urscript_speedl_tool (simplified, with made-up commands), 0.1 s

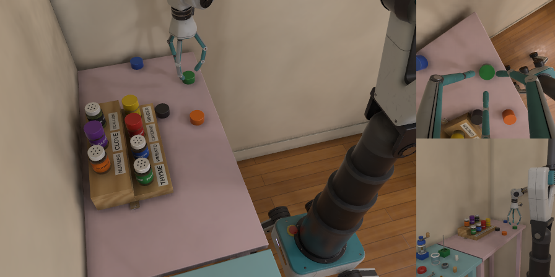R -76 741 879, 0 100 0, 71 0 -71, 59, tips 0 -36 199, 31 18 199, -30 18 199. Base. Camera 796, 0 79 62, 100 0 0

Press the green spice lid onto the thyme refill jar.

speedl(in_tool([0.004, -0.002, 0.002, 0.00, 0.00, 0.00]), a=5)
rq_move(169)
set_thumb([0.000, 0.000, 0.000])
set_index([0.000, 0.000, 0.000])
set_middle([0.000, 0.000, 0.000])
set_base([0.000, 0.000, 0.00])
